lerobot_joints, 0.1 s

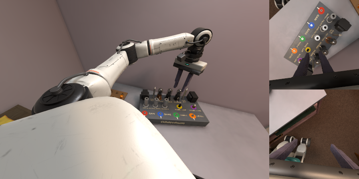R joints 110 63 -77 123 -64 110 -114, 330 -260 1092, 0 0 -100, 0 -100 0, 128. L joints 94 47 -80 80 -90 103 45, 534 314 1007, 1 0 -100, -21 98 0, 36. Torso joints 356. Base. Head 62 40. Camera 110 75 1335, 36 68 -64, 88 -47 0
{"right_j1.pos": 110.0, "right_j2.pos": 62.5, "right_j3.pos": -76.8, "right_j4.pos": 122.5, "right_j5.pos": -64.2, "right_j6.pos": 110.1, "right_j7.pos": -114.2, "right_grip.pos": 100, "left_j1.pos": 93.6, "left_j2.pos": 47.0, "left_j3.pos": -79.9, "left_j4.pos": 79.5, "left_j5.pos": -90.3, "left_j6.pos": 102.5, "left_j7.pos": 44.6, "left_grip.pos": 28, "t1.pos": 356.0, "forward.pos": 0.0, "left.pos": 0.0, "turn_left.pos": 0.0, "pan.pos": 62.0, "tilt.pos": 39.9}

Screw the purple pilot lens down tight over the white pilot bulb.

{"right_j1.pos": 110.0, "right_j2.pos": 62.5, "right_j3.pos": -76.8, "right_j4.pos": 122.6, "right_j5.pos": -64.3, "right_j6.pos": 110.2, "right_j7.pos": -114.2, "right_grip.pos": 100, "left_j1.pos": 92.3, "left_j2.pos": 56.7, "left_j3.pos": -79.0, "left_j4.pos": 89.1, "left_j5.pos": -88.8, "left_j6.pos": 103.0, "left_j7.pos": 49.2, "left_grip.pos": 28, "t1.pos": 356.0, "forward.pos": 0.0, "left.pos": 0.0, "turn_left.pos": 0.0, "pan.pos": 62.0, "tilt.pos": 40.0}
